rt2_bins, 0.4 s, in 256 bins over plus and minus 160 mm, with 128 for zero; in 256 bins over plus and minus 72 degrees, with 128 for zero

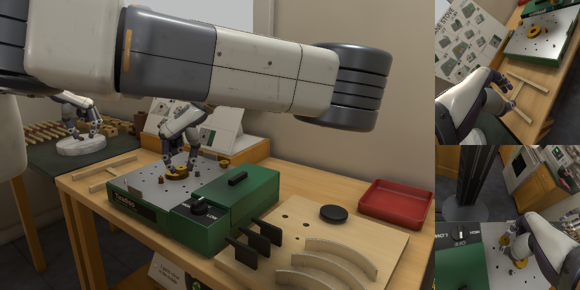R 407 -171 912, 0 -1 -100, -60 80 -1, 10, tips 15 29 124, 16 64 125, 7 45 62, -10 43 56, -22 42 51. L 473 187 931, 0 0 -100, -64 77 0, 24, tips 15 -27 124, 24 -67 126, 6 -67 125, -10 -41 66, -21 -39 59. Base. Camera -119 -509 1186, 85 40 -34, 41 -91 -3

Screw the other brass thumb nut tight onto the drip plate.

0 126 215 126 128 128 144 255 129 128 128 128 128 128 128 128 128 128 128 128 128 128 128 128 128 128 128 128 128 190 128 128 128 128 128 128 128 128 128 128 128 128 128 128 128 128 128 128
